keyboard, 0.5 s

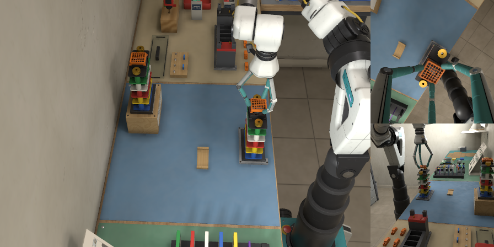R 210 1060 994, 0 100 0, 100 0 -4, 51, tips 0 -30 198, 29 16 199, -29 16 199. Base. Camera 1283, -2 76 65, 100 2 0

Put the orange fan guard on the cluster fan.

> a1 f16 l1 x15
